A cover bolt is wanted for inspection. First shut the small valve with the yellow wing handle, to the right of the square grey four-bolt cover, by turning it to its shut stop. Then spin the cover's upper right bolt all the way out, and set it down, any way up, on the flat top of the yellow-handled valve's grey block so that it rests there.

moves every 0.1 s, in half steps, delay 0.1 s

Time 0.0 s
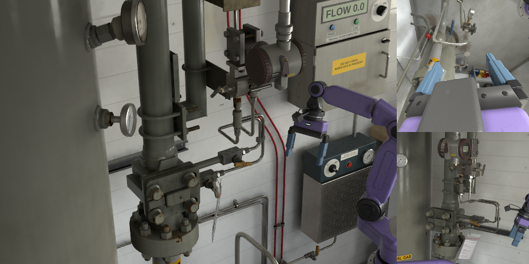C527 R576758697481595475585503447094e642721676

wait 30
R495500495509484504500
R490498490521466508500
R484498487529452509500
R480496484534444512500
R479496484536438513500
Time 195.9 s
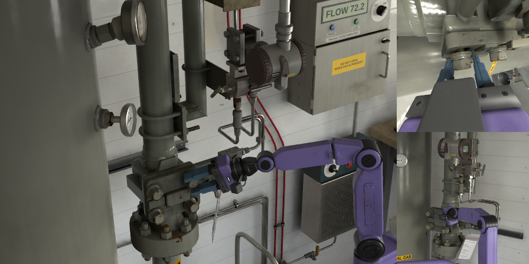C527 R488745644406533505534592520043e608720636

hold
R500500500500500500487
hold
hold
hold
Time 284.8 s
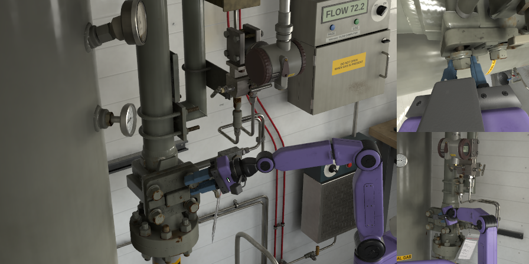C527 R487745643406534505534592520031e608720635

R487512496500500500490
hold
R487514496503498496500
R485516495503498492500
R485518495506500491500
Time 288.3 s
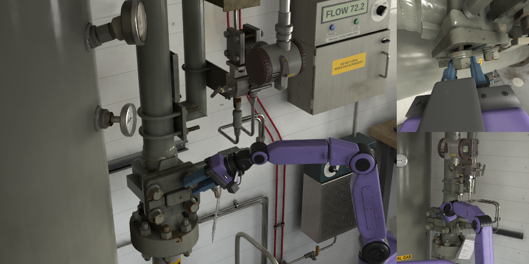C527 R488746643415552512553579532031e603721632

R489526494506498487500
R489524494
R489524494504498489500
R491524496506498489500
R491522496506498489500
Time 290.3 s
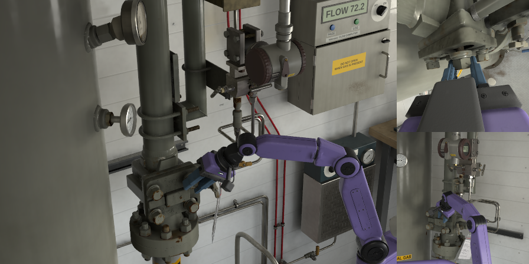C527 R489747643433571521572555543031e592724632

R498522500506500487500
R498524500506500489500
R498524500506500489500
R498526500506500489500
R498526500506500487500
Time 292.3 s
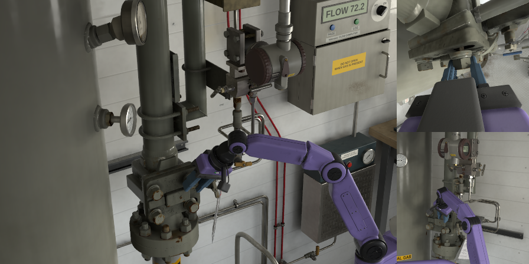C527 R489747644444578529579539548031e584727632

R502528502508500481500
R502528502509500481500
hold
R504528503507500483500
R504528503508500481500
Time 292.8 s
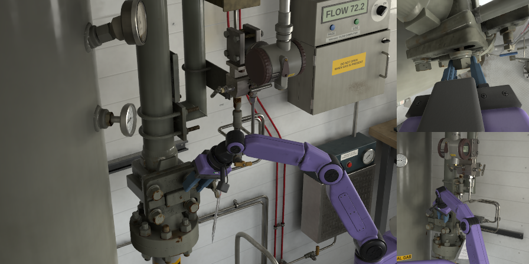C527 R490747644447579531580535548031e582728631

R504528503508500481500
R504528503507500483500
R504528503507500483500
R504528503507500483500
R504528503507500483500
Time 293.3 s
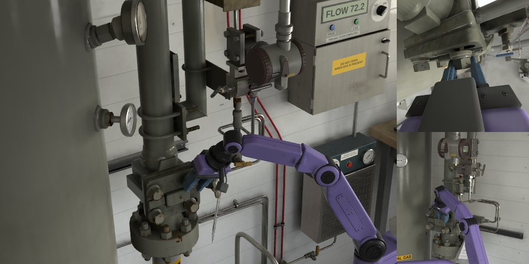C527 R490747644450580533582530549031e579729631

R504528503507500483500
R504528503507500485500
R504528503507500485500
R504526503509500485500
R504526503509502485500
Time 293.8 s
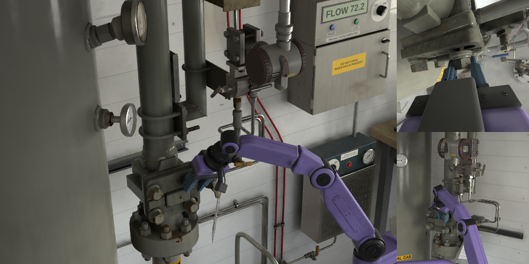C527 R490747644454582535583525550031e576731631

R506524503508502487500
R505522505510502488500
R505520505513502486500
R503516505515502484500
R503512505515502486500
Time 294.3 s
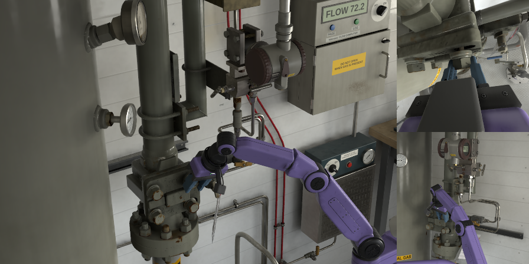C527 R490748644460582540584516551031e570735630

R503512505512502490500
hold
hold
R502506502
R502502500500500498512
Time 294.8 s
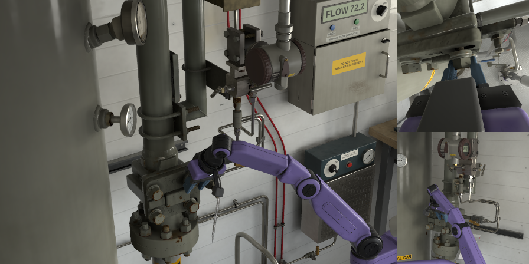C527 R491748645465582545585509551031e566738629

R500500500500500500500
hold
hold
R500498498497500504500
R498496500485500516500
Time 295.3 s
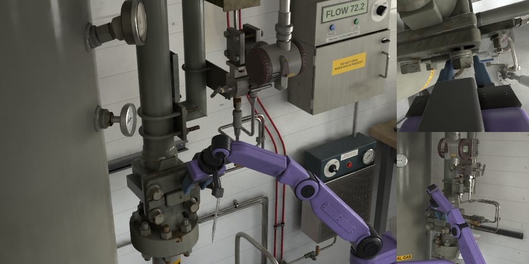C527 R491748645465582545586508551043e567737629

R494494497474498530500
R495494495473498538500
R497496495476500540500
R496498497476500540500
R496496497478500541500
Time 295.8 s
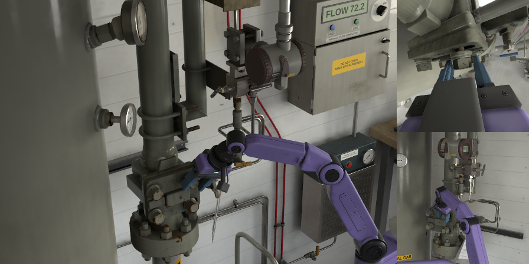C527 R490747644443577530579540547043e585727631

R496496497478502541500e567476510
R494496497478502541500
R494496499478502541500
R496496497479502539500
R496496499482500533500
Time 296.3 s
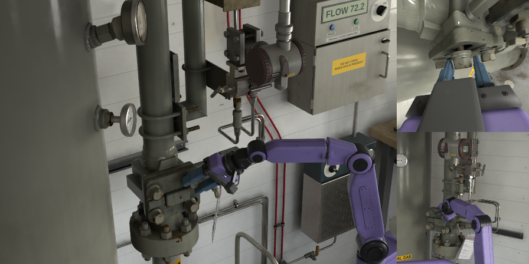C527 R489746643417554517556576533043e603721633

R496498497485500526500
R498500500491500515500
hold
hold
hold
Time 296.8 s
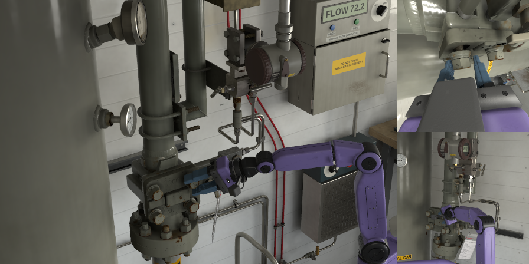C527 R488745643408538512539589524043e608720632

R498498502
R498498502500502500487
hold
hold
hold
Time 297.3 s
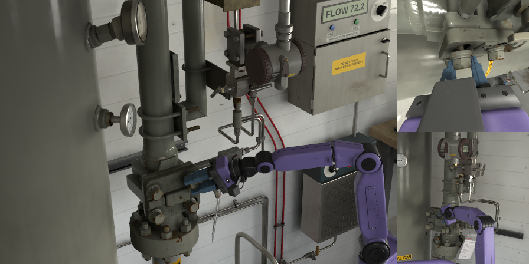C527 R488745643408538512540589524033e607720632

hold
R494502501
R490506498502500500490
R488508498502500500490
R486512497500500500490
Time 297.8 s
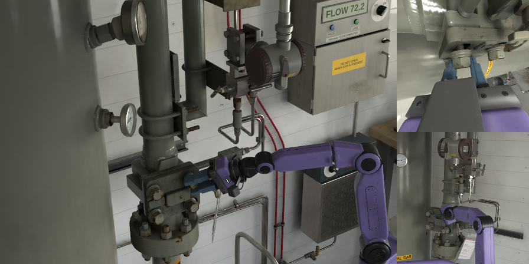C527 R488745643408538513540589524031e607720632

R488512498503498494500
R488514498506498489500e482500511
R488516498508498487500
R488516498508498487500
R488518498508498487500
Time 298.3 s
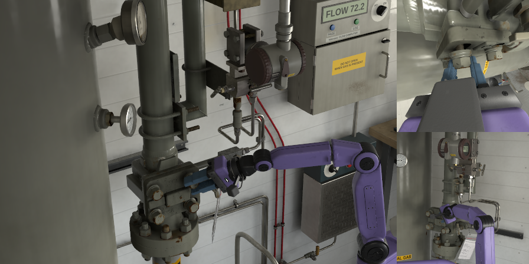C527 R488745643411543514546585527031e606720633

R488518498508498487500
R488518498506498489500
R488520498506498491500
R486520497506498491500
R486522497506498489500
